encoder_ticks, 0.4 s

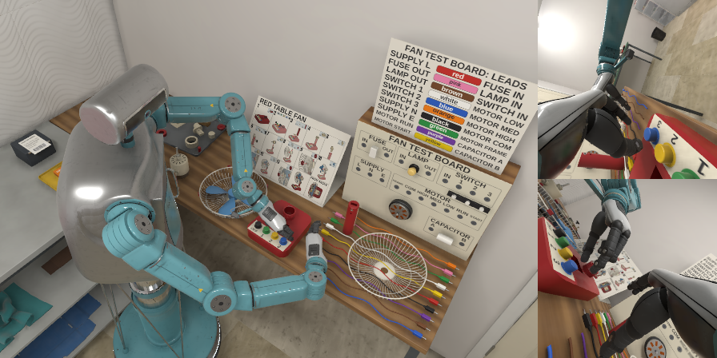R joints 42 14 -17 53 102 -66 -107, 594 -94 92, 40 59 -70, 1 76 65, 96, tips 15 -12 123, 21 106 124, 4 106 125. L joints 90 14 -123 101 4 -46 73, 499 -40 81, 49 1 -87, -45 86 -24, 19, tips 15 -23 125, 15 -70 126, 6 -43 74. Torso joints 350. Base. Camera 265 -932 1281, 13 69 -71, 99 -16 2
2528,2206,1854,2650,3205,1302,834,96,15,-12,123,21,106,124,4,106,125,3070,2205,653,3196,2091,1527,2879,19,15,-23,125,15,-70,126,6,-43,74,350,0,0,2048

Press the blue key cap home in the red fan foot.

2528,2207,1854,2652,3205,1302,835,96,15,-12,123,21,106,124,4,106,125,3032,2194,724,3174,2192,1444,2915,19,15,-23,125,15,-70,126,6,-44,74,349,0,0,2048
